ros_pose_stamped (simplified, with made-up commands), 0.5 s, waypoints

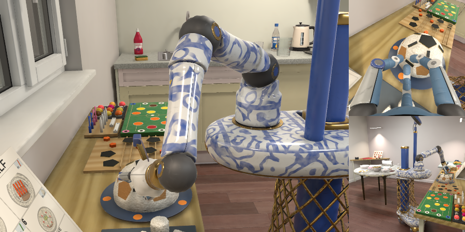R 431 261 115, 38 -79 -48, -91 -26 -31, 17, tips 0 -17 147, 14 8 147, -14 8 146. Base. Camera 352 1041 536, -2 -95 -31, -100 3 -2
pose: {position: {x: 0.4312, y: 0.2614, z: 0.1145}, orientation: {x: 0.635, y: -0.579, z: 0.476, w: 0.189}}
gripper: {position: 0.0168}
thumb: {thumb_x: 0.0000, thumb_y: -0.0167, thumb_z: 0.1470}
index: {index_x: 0.0140, index_y: 0.0081, index_z: 0.1467}
middle: {middle_x: -0.0143, middle_y: 0.0081, middle_z: 0.1465}
base: {forward: 0.0000, left: 0.0000, turn_left: 0.000}

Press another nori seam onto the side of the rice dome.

pose: {position: {x: 0.4140, y: 0.1953, z: 0.1626}, orientation: {x: 0.487, y: -0.765, z: 0.412, w: 0.088}}
gripper: {position: 0.0170}
thumb: {thumb_x: 0.0000, thumb_y: -0.0162, thumb_z: 0.1466}
middle: {middle_x: -0.0142, middle_y: 0.0079, middle_z: 0.1463}
base: {forward: 0.0000, left: 0.0001, turn_left: 0.000}
